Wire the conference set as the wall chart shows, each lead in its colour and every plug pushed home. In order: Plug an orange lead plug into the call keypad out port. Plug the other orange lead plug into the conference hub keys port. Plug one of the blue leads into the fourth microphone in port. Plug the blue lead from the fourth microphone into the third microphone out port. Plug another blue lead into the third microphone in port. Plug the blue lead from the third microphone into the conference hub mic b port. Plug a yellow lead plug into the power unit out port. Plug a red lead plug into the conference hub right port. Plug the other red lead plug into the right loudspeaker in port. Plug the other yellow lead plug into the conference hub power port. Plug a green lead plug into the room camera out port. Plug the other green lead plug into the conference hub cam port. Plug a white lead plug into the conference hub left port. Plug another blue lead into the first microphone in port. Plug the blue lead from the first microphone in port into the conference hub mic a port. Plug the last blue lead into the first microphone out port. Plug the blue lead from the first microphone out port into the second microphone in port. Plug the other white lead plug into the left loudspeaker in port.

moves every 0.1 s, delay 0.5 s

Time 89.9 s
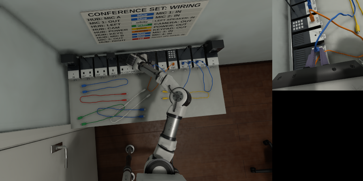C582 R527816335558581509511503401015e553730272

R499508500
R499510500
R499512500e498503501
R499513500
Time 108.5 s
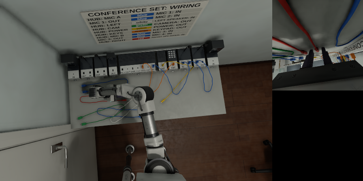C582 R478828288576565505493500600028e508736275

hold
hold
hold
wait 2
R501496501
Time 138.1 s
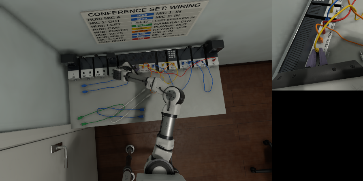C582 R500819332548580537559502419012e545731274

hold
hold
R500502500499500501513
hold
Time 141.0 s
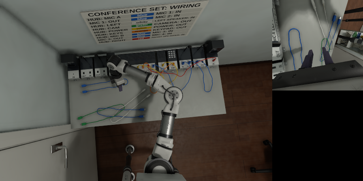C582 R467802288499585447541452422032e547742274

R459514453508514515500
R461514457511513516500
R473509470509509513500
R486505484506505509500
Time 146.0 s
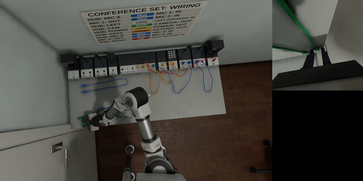C582 R408828235425564484520500402024e499716270

R500500500
hold
hold
hold
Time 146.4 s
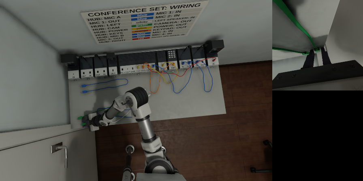C582 R408828235425564484520500402024e499716270

hold
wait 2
R500500500500500500476
hold
hold
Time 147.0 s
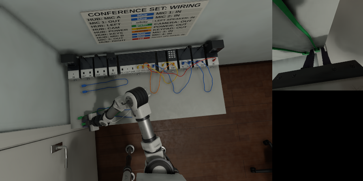C582 R408828235425564484520500402024e499716270

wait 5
R500494500
R500487500
R502473501500499502500
R504459503499499505500
R506448505497498507500
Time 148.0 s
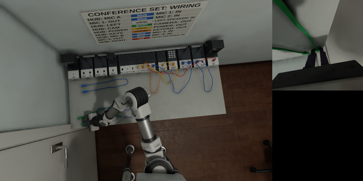C582 R408828235425564484520500402016e499716270

R508443506497497508500
R511440508497497509500
R512439509497497509500
R513440511496497509500
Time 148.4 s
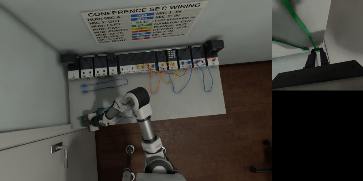C582 R408819235424563484521500402016e506709269

R513440512497497509500
R514440513497497509500
R515440513497497508500
R515440513497497508500
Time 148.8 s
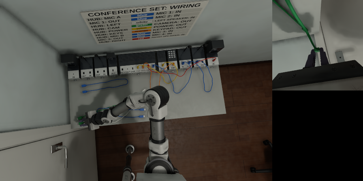C582 R412794238418553479524499403016e532705269

R515440513497498509500
R516440514497498509500
R516440514497497508500
R516441514497497508500
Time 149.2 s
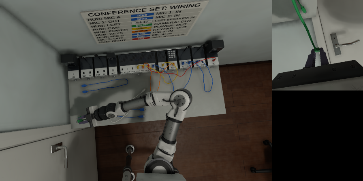C582 R418768243413542474528498404016e558715267

R515441514497498508500e509523499
R515440514497498508500e503523502
R515440514497498508500e499516503
R515440513497498508500e496511504
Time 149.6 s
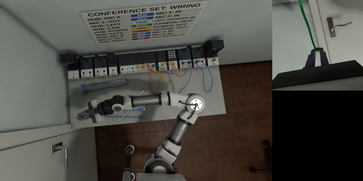C582 R425742249410530470531498405016e570726263

R515440512497498509500e489511507
R514440511497498509500e488504507
R513440511498498508500e487496507
R512439510498498508500e480496510
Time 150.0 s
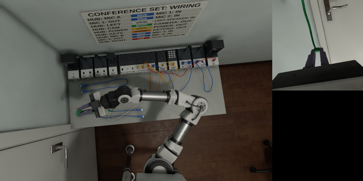C582 R432720255408520467534498406016e572732263

R510439509498498507500
R508440508498499505500
R507442506499500503500
R506448503
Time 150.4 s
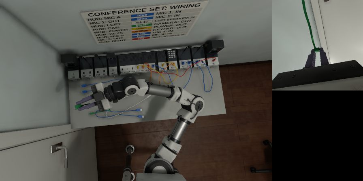C582 R439690261407506463537499407016e567734266

R503457502500500501500
R501471502e485485502
R500484501e488496503
R500494501
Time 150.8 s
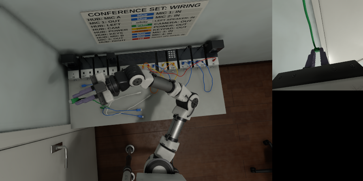C582 R443667265408498461539500408016e561729268

hold
hold
hold
hold
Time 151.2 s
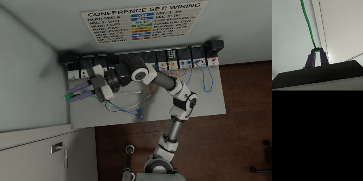C582 R444649266408497461539500408016e555718269

hold
hold
hold
hold
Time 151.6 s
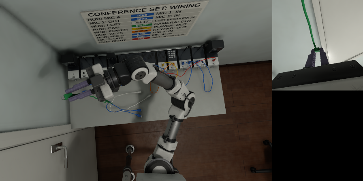C582 R444647266408496461539500408016e554718269

hold
R500499500
hold
hold
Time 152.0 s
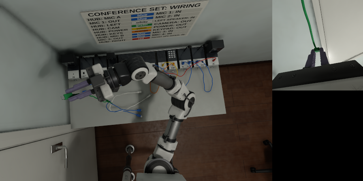C582 R444647266408496461539500408016e554718269

hold
hold
R507495501
R515489501
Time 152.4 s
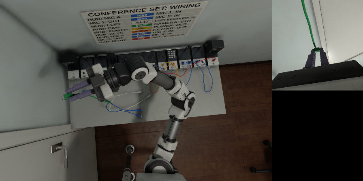C582 R444647266408497461539500408016e554718269

R525482502
R531477502
R534475502
R533476502
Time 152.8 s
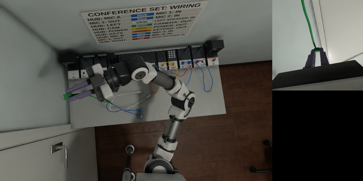C582 R445647266408497461539500408016e554718269

R527481502e500494498
R519486502e497497500
R509493502
hold
